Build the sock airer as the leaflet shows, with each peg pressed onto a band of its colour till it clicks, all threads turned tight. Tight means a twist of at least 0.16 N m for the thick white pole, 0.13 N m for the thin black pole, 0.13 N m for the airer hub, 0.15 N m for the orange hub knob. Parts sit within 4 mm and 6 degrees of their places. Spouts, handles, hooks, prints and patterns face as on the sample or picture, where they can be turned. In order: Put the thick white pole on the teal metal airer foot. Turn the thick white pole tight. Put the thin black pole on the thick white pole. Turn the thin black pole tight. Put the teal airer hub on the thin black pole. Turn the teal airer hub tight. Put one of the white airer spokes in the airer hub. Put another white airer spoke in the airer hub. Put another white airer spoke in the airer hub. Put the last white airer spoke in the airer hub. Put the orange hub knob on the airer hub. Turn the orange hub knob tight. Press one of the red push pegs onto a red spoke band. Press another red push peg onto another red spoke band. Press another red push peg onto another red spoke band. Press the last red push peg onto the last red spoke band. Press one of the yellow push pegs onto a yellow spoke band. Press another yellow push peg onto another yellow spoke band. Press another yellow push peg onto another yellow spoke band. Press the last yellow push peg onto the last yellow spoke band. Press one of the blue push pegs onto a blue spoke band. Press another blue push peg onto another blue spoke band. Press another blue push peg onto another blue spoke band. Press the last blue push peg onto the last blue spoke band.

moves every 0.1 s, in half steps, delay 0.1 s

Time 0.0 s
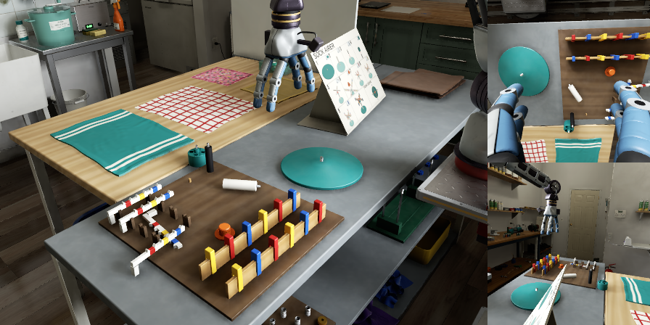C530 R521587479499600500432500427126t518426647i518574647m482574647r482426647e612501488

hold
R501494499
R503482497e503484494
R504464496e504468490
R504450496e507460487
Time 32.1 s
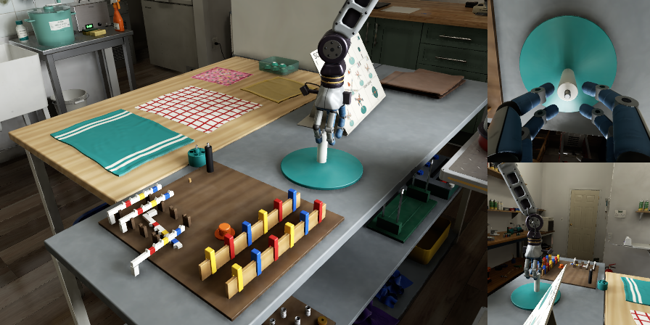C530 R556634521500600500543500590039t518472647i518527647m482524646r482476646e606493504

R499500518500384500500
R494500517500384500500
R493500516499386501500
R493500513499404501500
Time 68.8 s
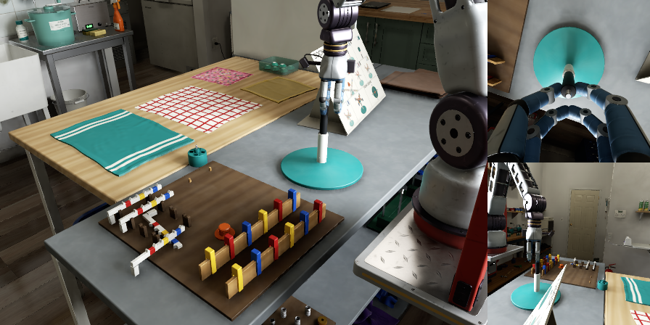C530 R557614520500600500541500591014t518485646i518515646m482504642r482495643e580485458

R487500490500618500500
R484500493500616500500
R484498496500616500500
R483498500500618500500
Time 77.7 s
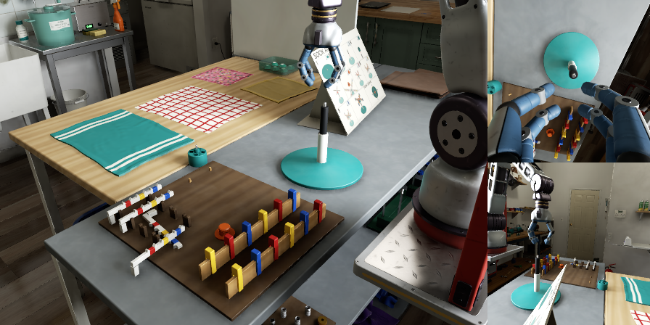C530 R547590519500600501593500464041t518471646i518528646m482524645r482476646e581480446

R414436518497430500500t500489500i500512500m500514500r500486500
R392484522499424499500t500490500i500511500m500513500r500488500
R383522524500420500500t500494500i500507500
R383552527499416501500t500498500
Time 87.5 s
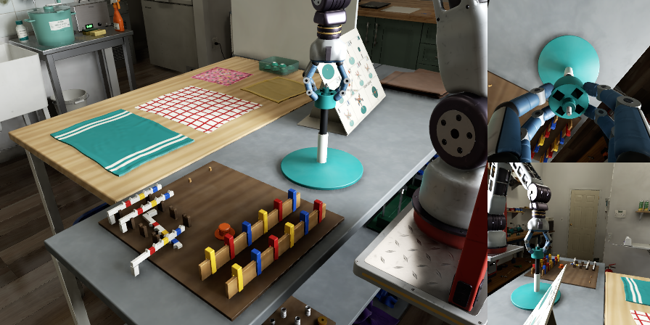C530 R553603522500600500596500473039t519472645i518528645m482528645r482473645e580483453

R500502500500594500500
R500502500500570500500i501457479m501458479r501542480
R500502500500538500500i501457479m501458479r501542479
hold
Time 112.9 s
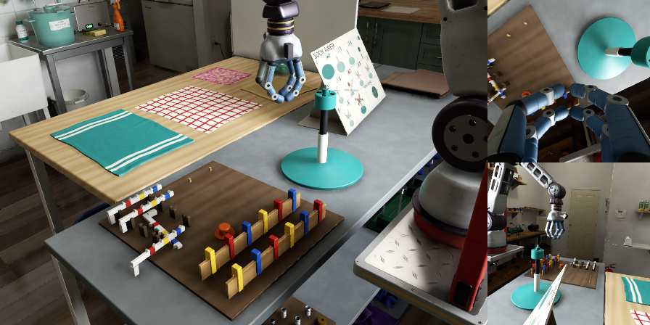C530 R518594492501600501592499539006t518487643i518509641m482508641r482492641e573479436

R411546422500426500500t500496501
R414548425500426500500
R414548425499426501500m500501500
R414550425499424501500
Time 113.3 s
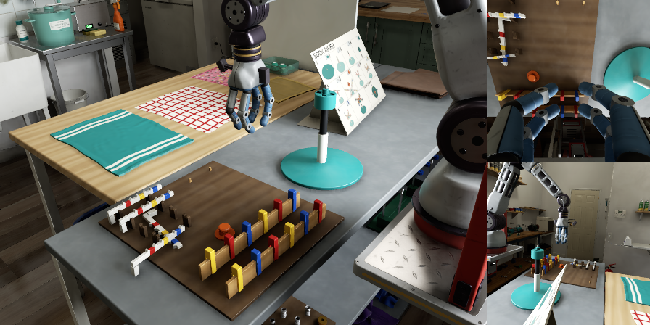C530 R499604476501600502559498581030t518477647i518522647m482522647r482478646e560482435

R415552424499424501500
R415554424500426500500
R415554426499428499500
R415554426499430499500
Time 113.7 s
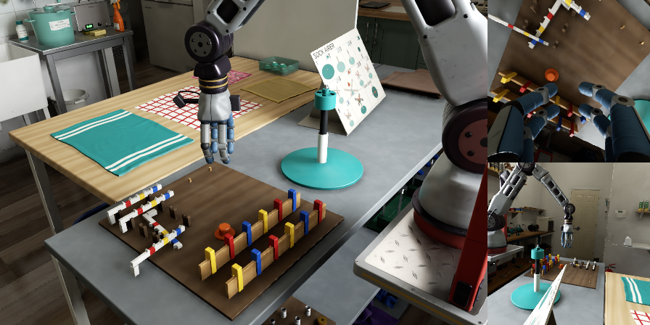C530 R479616458501600502501498600030t518477647i518523647m482523647r482478646e541491431

R415556426499432501500
R417556425499434501500
R417556425499438501500
R417556425499442501500
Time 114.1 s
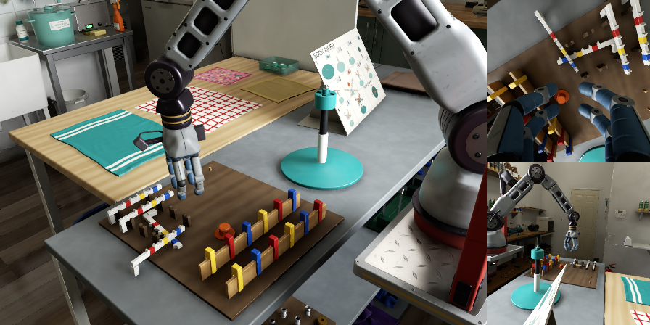C530 R463626444501600502459499591030t518477647i518523647m482523647r482478646e529499427

R419556428500448500500
R422554433500454500500
R438546446499466501500
R455534460499476501500
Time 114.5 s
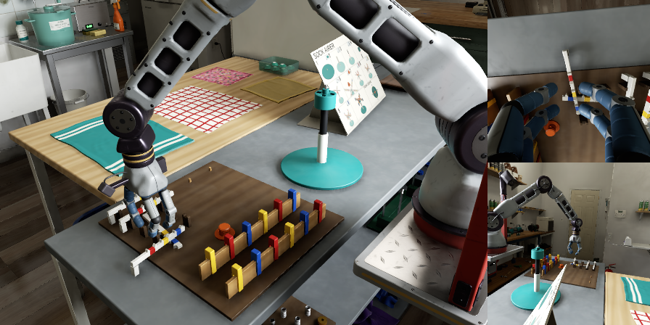C530 R446638429501600503427499568030t518477647i518523647m482523647r482478646e515513420

R476518479
R492506492500496500500
hold
hold
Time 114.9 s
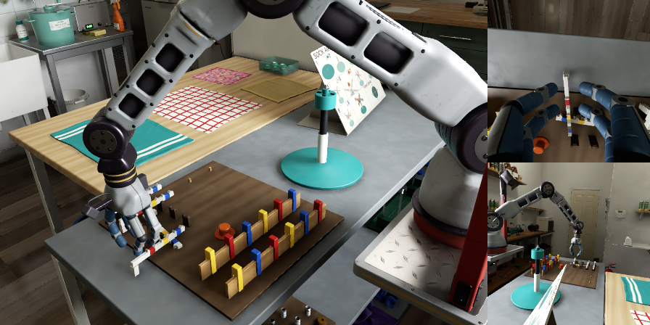C530 R439643424501600502420499560030t518477647i518523647m482523647r482478646e510519417

R503508500501498501500t500502500i500498500m500497500r500501500
R504520499503496503500t500505500i500495500m500494500r500505500
R506532497504496504500t500505500i500495500
R506536500504496504500t500505500i500495500m500494500r500505500
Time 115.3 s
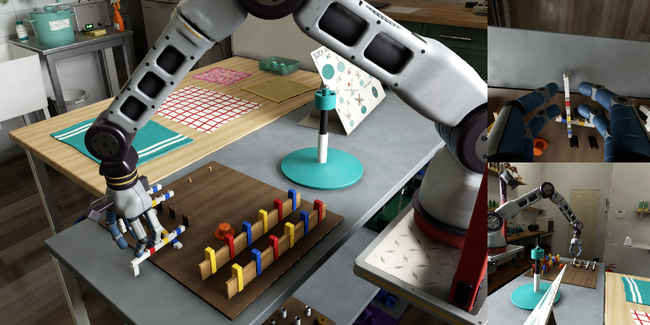C530 R440645424500600503419498558026t518479647i518521647m482521647r482479646e510519417

R503532500t500505500i500495500m500494500r500505500
R501526501t500505500i500495500m500494500r500505500
R500516500t500505500i500495500m500495500r500505500
Rt500504500i500495500r500505500
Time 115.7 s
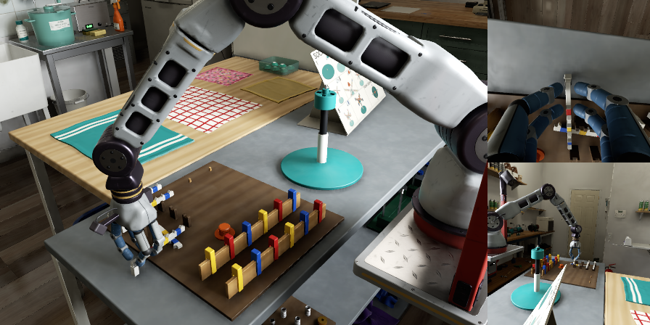C530 R441651424498600505418496557014t518486647i518515647m482513647r482485646e508522416

R500502500t500504498i500494498m500494497r500505498
Rt500510496i500486494m500485493r500514494
R500502500t500514494i500481491m500479490r500519491
R500498500t500514494i500481491r500519491
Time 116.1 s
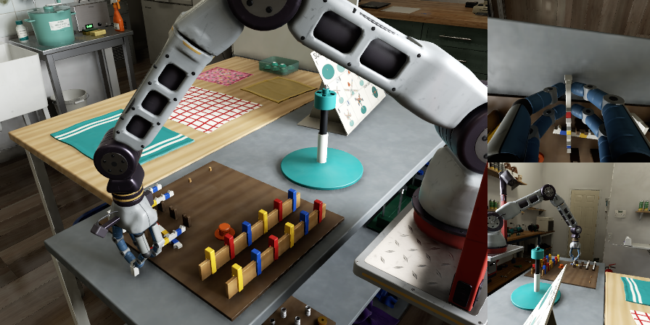C530 R441652424498600505418496557005t518490646i518510646m482509646r482489646e508522416

R500482500m500480491r500519491
R503458503t500511495i500483492m500482492r500517492
R516428516t500510495i500484492m500484492r500515493
R531408531t500509496i500486494m500485493r500514494
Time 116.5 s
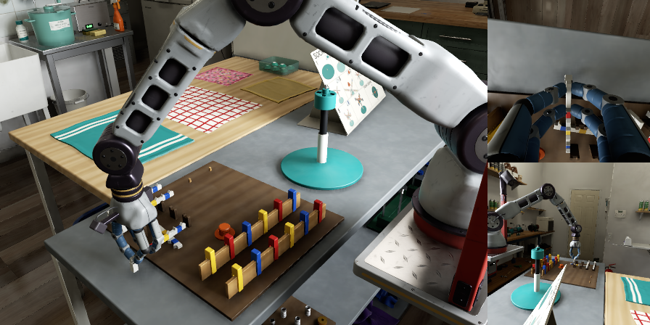C530 R441648424498600505418495557003t518491646i518510646m482508646r482490646e509520416

R552402550499498499500t500508496i500487494m500486493r500513494
R566408564m500487494r500513495
R576416571500498497500i500488495r500512495
R579422574500498497500i500487494r500513494
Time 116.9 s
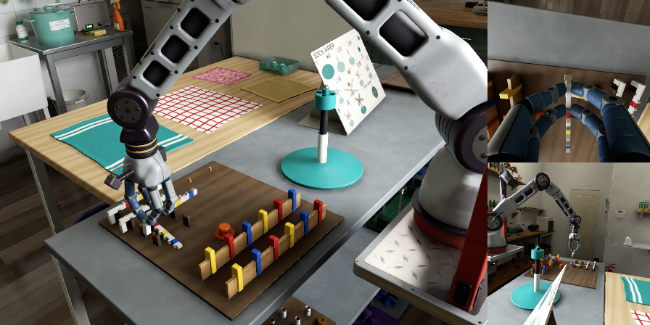C530 R451629433498600505417496556003t518491646i518510646m482508646r482490646e522504421

R582428579500498497500t500509496m500486494r500514494
R583432581500496497500
R586436581499496496500
R588438582
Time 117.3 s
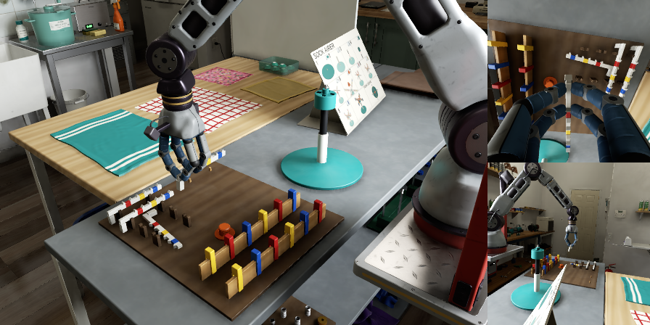C530 R468614449499600504416497554003t518491646i518510646m482509646r482490646e539491427

R589442584499498499500
R589444584499496499500
R588446585
R588448585500498497500
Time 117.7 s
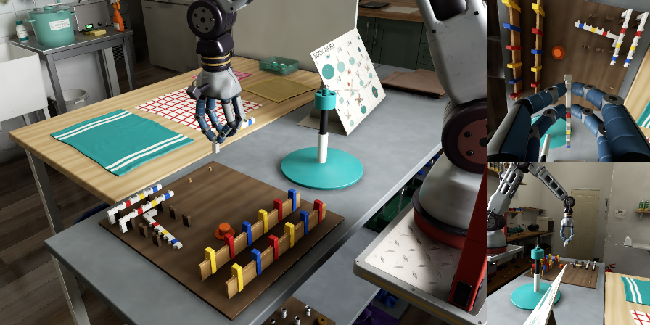C530 R487601467500600503415498553003t518491646i518510646m482509646r482490646e556483431

R592452586499496499500
R593454588499496499500
R592456589
R592460589499496499500
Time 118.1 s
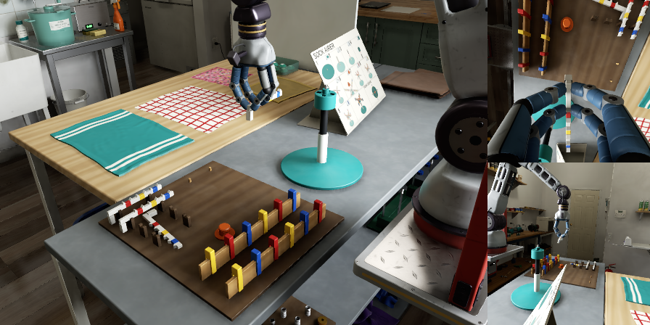C530 R507591485500600502414499551003t518491646i518510646m482509646r482490646e569479433

R593464591
R593468591500496500500
R595472589
R596478591500498500500
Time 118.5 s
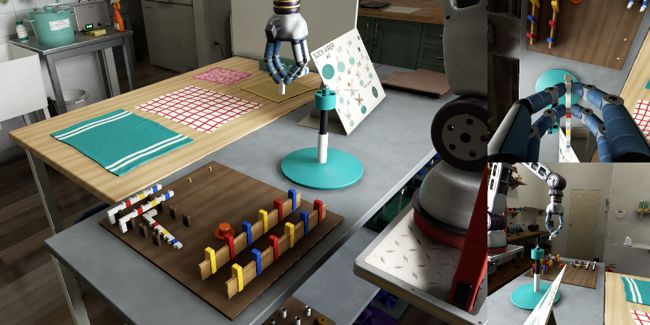C530 R527583503500600501412500548003t518491646i518510646m482509646r482490646e578478436

R596488593499498499500
R595500592
R588522585501498499500
R576542571500496500500
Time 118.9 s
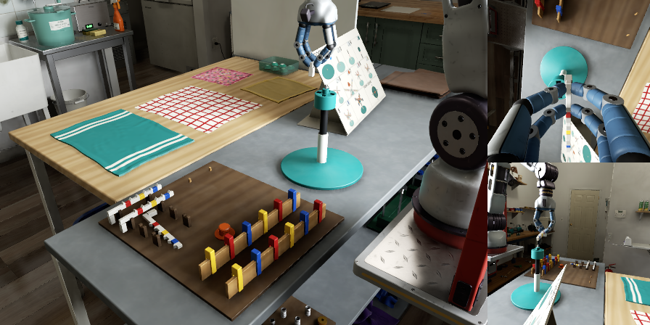C530 R550580525500600499412500547003t518491646i518510646m482509646r482490646e583480447

R549554547
R523550523
R506530506
hold
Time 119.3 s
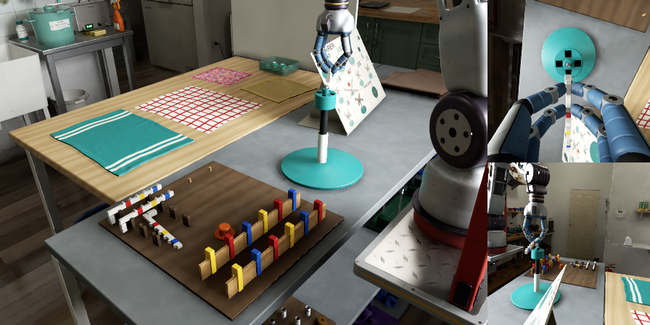C530 R559589533500600499411500546003t518491646i518510646m482509646r482490646e584483454

R500500500503500500500
hold
hold
R494506492507500496500
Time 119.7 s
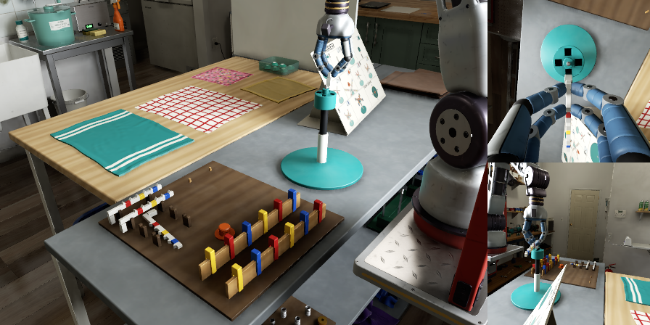C530 R559591533500600500411500546003t518491646i518510646m482509646r482490646e584483454

R490512484516498493500
R490518487514498494500
R497524494507498496500
R499526499
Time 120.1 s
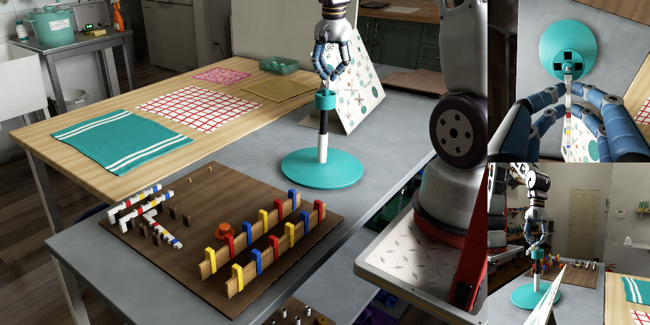C530 R557593531503600508411499545003t518491646i518510646m482509646r482490646e583481451

R499526499
R500524500
R500518500
R500510500
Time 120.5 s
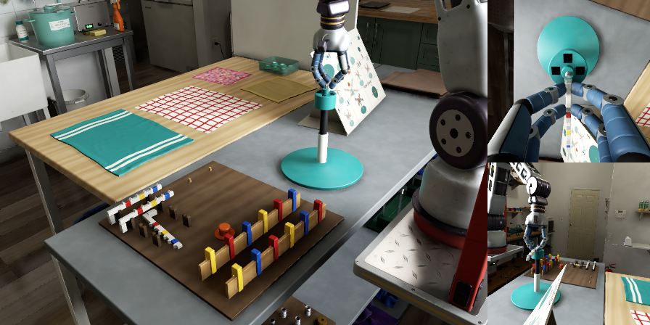C530 R557599531504600508410500544003t518491646i518510646m482509646r482490646e582482453

R500504500
hold
Rm500485493r500515493
Rt500507497i500490496m500489495r500511495
R500502500t500502499i500497499m500496499r500504499
Rt500499500i500501500m500501500r500499500
hold
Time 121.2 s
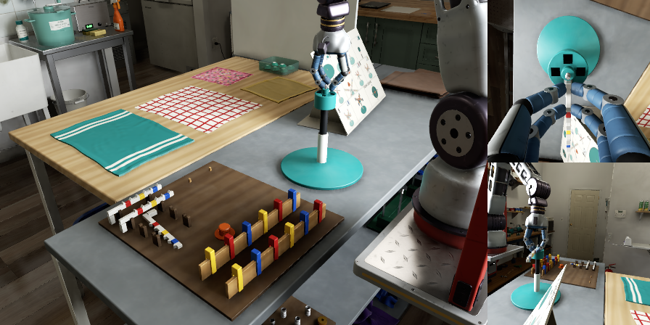C530 R557599531504600508410500544004t518490646i518510646m482509646r482489646e582483454

R500502500500498500500t500499500i500501500r500499500
Rt500499500i500501500m500501500
R500498500500502500500t500496500i500503500m500503500r500497500
R500484497t500491501i500509501m500509500r500493500
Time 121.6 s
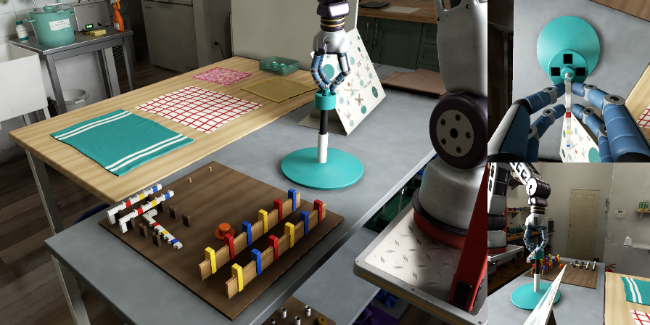C530 R557599531504600508410500543006t518489646i518511646m482511647r482488646e582483454

R499462496t500488501i500513501m500511500r500490500
R496430496t500492500i500509500
R490406496501502501500t500496500i500505500m500506500
R477392486500504503500i500501500
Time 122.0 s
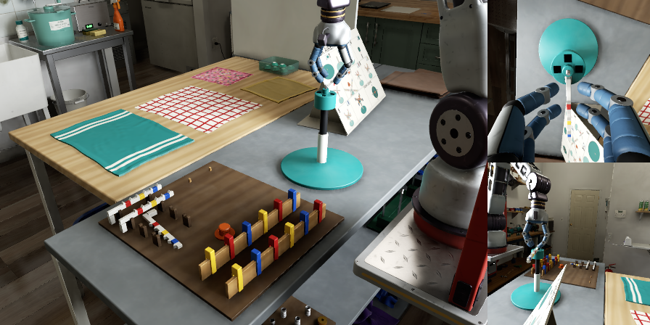C530 R557592530504600508410500544028t518478646i518522646m482520647r482479646e583481449

R459392476499504501500
R434410462499504501500
R414434450499506501500
R400468442499506501500
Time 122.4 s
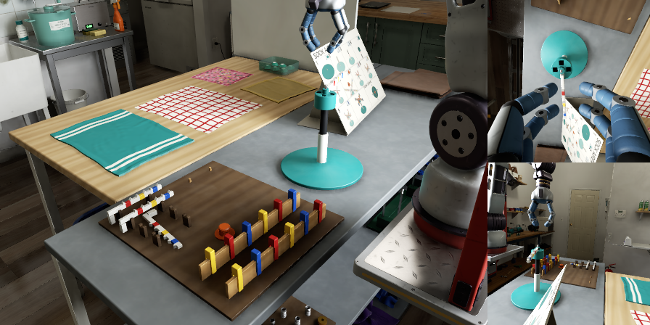C530 R548570526503600508412499547030t518477646i518523646m482523647r482477646e584477439

R394496439497506503500
R393518438497506503500
R394532439497506503500
R395542440497506503500
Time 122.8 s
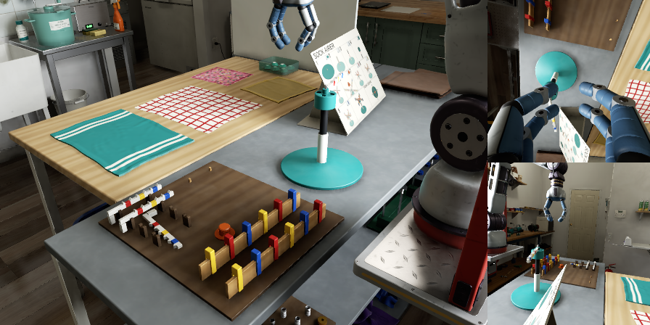C530 R527567513502600507414498551030t518477646i518523646m482523647r482477646e579477436

R398548443497506503500
R400554445497506503500
R402558445497506503500
R405562445497506503500
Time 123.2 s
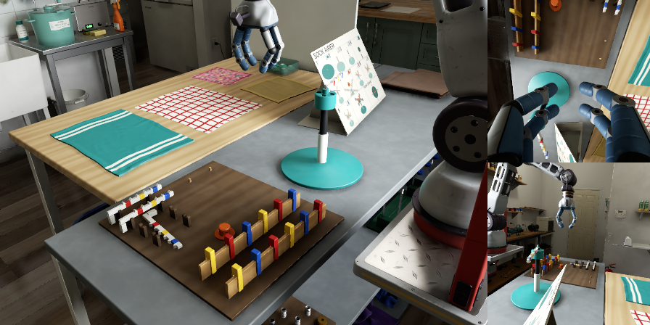C530 R505577501501600505417498555030t518477646i518523646m482523647r482477646e568480438

R405564445499506501500
R405566448499506501500
R408568448497506503500
R410570449497506503500
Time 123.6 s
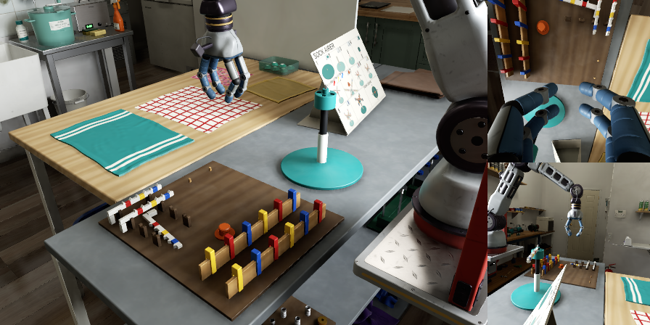C530 R484590490501600504419498559030t518477646i518523646m482523647r482477646e554486440

R408572448497506503500
R410572449499506501500
R412574449499506501500
R412576449499506501500
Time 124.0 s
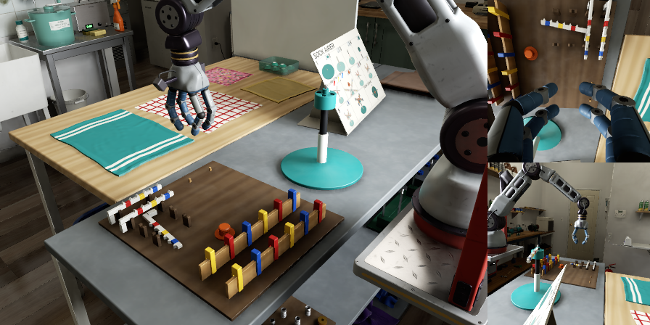C530 R465605479500600502422499562030t518477646i518523646m482523647r482477646e538496441

R412576449499506501500
R412576452499504501500
R414578450499504501500
R417578453499504501500
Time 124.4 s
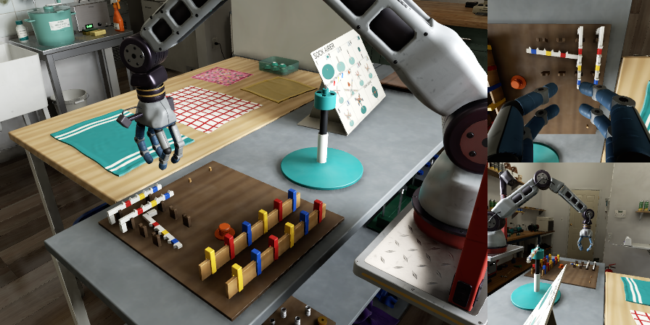C530 R446621468500600501424499566030t518477646i518523646m482523647r482477646e522510439

R421576455499504501500
R435562463
R453546473499502501500
R475524486
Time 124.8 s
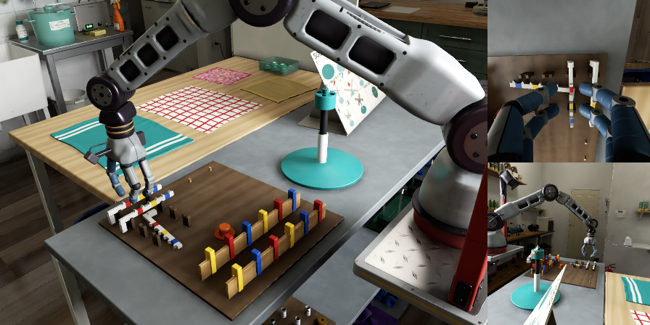C530 R430637459500600501426500568030t518477646i518523646m482523647r482477646e508527436

hold
R500498500
hold
R501500501t500501500i500499500m500498500r500501500
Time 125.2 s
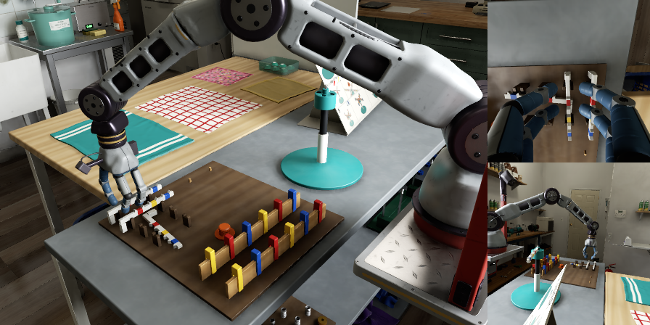C530 R427640457500600500427500568030t518477646i518523646m482523647r482477646e506531436

R501508501t500505500i500495500m500495500r500504500
R500520500m500495500
R501532499t500505500i500495500m500495500r500504500
R501536499501500499500t500505500i500495500m500495500r500504500
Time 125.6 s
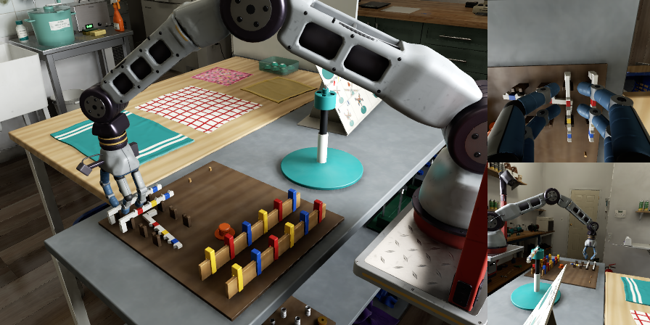C530 R427642458500600500427500568023t518481646i518520646m482520647r482480646e505532436

R503534500t500505500i500495500m500495500r500504500
R500526500t500505500i500495500m500495500r500504500
R500514500t500505500i500495500m500495500r500504500
R500508500i500496500m500496500r500504500
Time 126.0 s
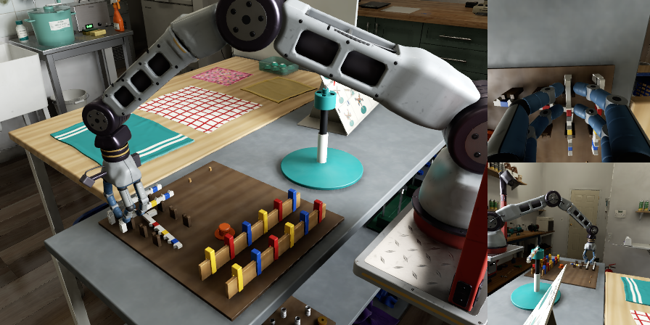C530 R427648457500600501427500568012t518487646i518514646m482514647r482484646e504535436

Rr500504500
R500504500t500504498i500493497m500493497r500506498
Rt500510495i500485493m500485493r500514494
R500500500t500513493i500481490m500481490r500517491
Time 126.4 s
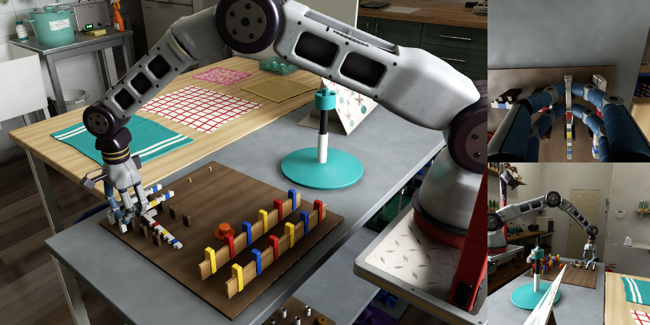C530 R427650457500600501427500568005t518490646i518510646m482510646r482489646e503536436

R500482500i500483492m500483492r500515493
R504458501t500513494i500482491m500482491r500516492
R521428510500508500500t500514493i500479489m500479489r500519490
R541408518500516500500t500515493i500478489m500478489r500520490
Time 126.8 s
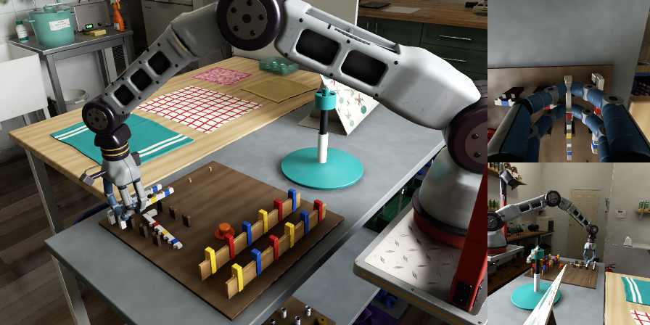C530 R428644458500600501427500568003t518491645i518509645m482509646r482490645e506530436

R565402531500520500500
R583412538499524499500
R598420544499526499500m500479489
R602426545501528499500
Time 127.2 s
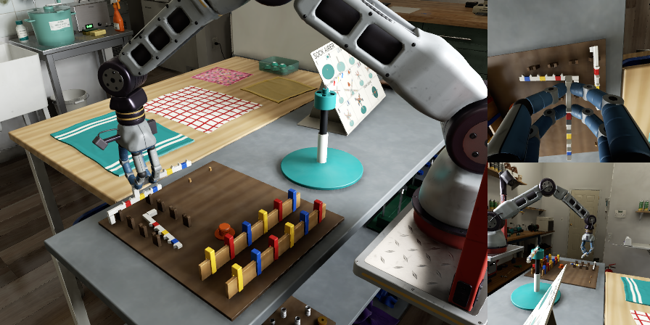C530 R440627463500600500437500577003t518491645i518509645m482509645r482490645e516515438

R607432548501530499500t500514493i500480490m500480490r500518491
R609438550499532499500
R612442550499532499500
R612446550500534497500
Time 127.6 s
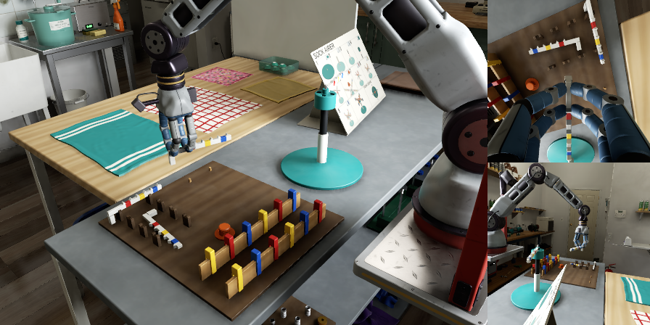C530 R462612473500600500455500589003t518491645i518509645m482509645r482490645e534498440

R612448550500534497500
R613450551501534499500
R614452552500536500500
R614456552499536499500
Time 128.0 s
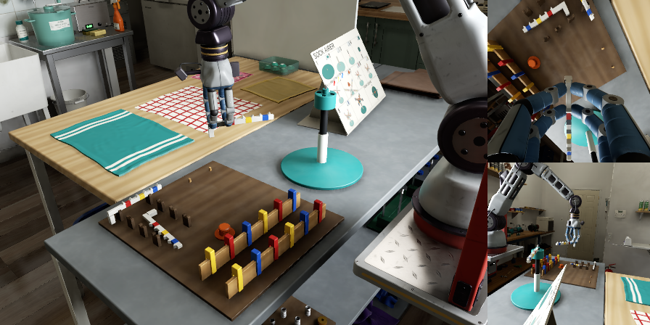C530 R486601483500600500478500598003t518491645i518509645m482509645r482490645e553487440

R614460552500534497500
R616460551501534499500
R617462552501534499500
R619466554499532499500
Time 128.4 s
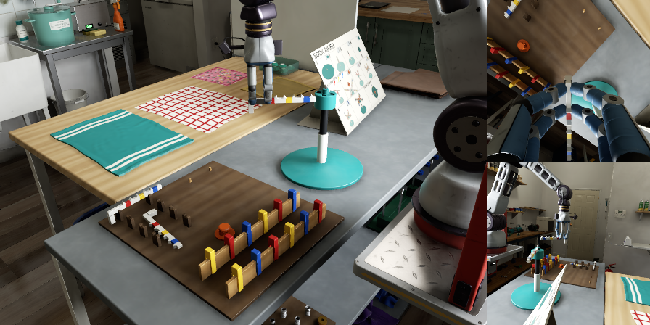C530 R511592494500600500504500600003t518491645i518509645m482509645r482490645e569480438

R619472554499530499500
R620474552501530499500
R622480554501528499500
R620488555500526497500
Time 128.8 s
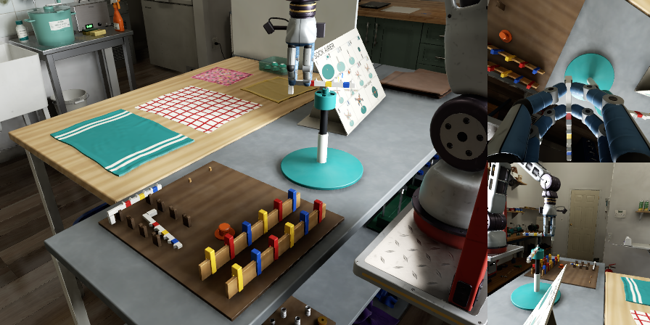C530 R536586505499600500527501596003t518491645i518509645m482509645r482490645e581477436

R610506551500522497500m500481490
R596520543501518499500
R564530530501512499500
R531532514501508499500
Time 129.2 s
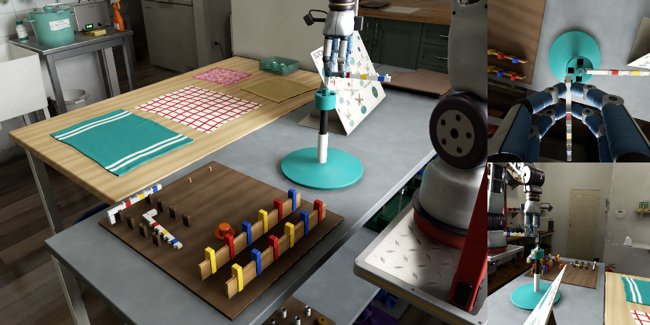C530 R560586515499600500542501591003t518491645i518509645m482509645r482490645e588477438

R508520506
hold
hold
hold
